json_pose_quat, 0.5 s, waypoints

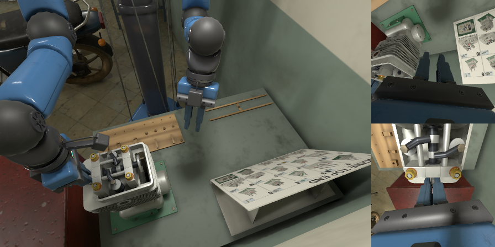R 634 -141 273, -1 0 -100, 94 33 -1, 9. L 528 137 276, 39 -16 -91, 38 92 0, 20. Base. Camera 803 72 714, -54 9 -84, 15 99 1
{"right": {"position": [0.634, -0.141, 0.273], "rotation": [0.003, -0.578, -0.816, 0.001], "gripper": 0.009}, "left": {"position": [0.528, 0.137, 0.276], "rotation": [0.212, 0.191, 0.957, -0.042], "gripper": 0.020}, "base": [0.000, 0.000, 0.000]}

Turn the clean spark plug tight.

{"right": {"rotation": [0.001, -0.910, -0.414, 0.001], "gripper": 0.000}}
